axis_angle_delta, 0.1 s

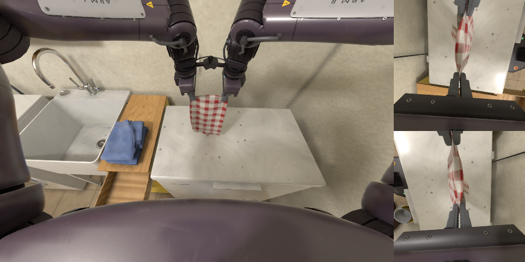R 538 -111 1174, 16 5 -99, 99 -5 16, 3. L 544 19 1175, 16 -11 -98, -98 5 -17, 3. Base. Head 0 56. Camera 128 0 1543, 56 0 -83, 0 -100 0

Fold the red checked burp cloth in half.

right position: 2.8 1.2 0.2; rotation: -0.03 -0.98 0.22 2.1; gripper: 0.4
left position: 2.7 1.2 0.1; rotation: -0.02 -0.95 0.30 1.5; gripper: 0.4
base: 0.0 0.0 0.0
